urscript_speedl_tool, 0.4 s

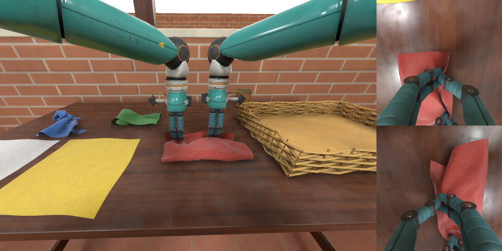R 85 226 367, -1 100 -5, -8 -5 -100, 0, tips 0 -4 146, 12 5 147, -12 5 147. L -32 228 349, 0 100 -5, 7 5 100, 0, tips 0 5 145, 12 -2 147, -12 -1 147. Base. Head 0 29. Camera 260, 0 48 88, 100 0 0

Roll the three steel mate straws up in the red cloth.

speedl(in_tool([0.000, 0.000, 0.000, 0.00, 0.00, 0.00]), a=5) # right
rq_move(255) # right
set_thumb([0.000, 0.000, 0.000]) # right
set_index([0.000, 0.000, 0.000]) # right
set_middle([0.000, 0.000, 0.000]) # right
speedl(in_tool([0.000, 0.000, 0.000, 0.00, 0.00, 0.00]), a=5) # left
rq_move(255) # left
set_thumb([0.000, 0.000, 0.000]) # left
set_index([0.000, 0.000, 0.000]) # left
set_middle([0.000, 0.000, 0.000]) # left
set_base([0.000, 0.000, 0.000])
set_head([0.00, 0.00])
